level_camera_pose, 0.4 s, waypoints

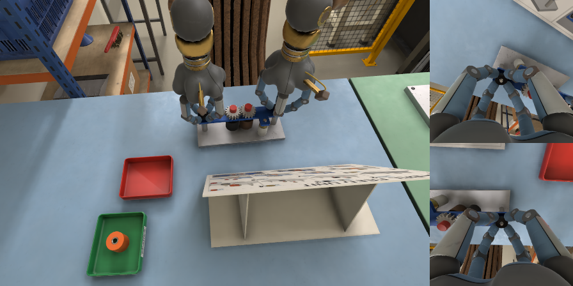R -50 530 428, 0 100 0, -78 0 63, 24, tips 0 -21 178, 22 0 179, 0 22 178, -21 0 179. L 168 531 450, 0 100 0, -27 0 -96, 23, tips 0 22 179, 22 1 178, 1 -21 178, -21 -1 178. Base. Camera 630, -3 85 52, 100 3 0
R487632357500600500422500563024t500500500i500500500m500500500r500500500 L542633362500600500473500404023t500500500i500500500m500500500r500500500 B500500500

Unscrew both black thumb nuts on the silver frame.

R488632357500600500401500490009t500512493i479500489m501480489r520500488 L542632363500600500549500413009t500486493i481498489m499519489r518500489
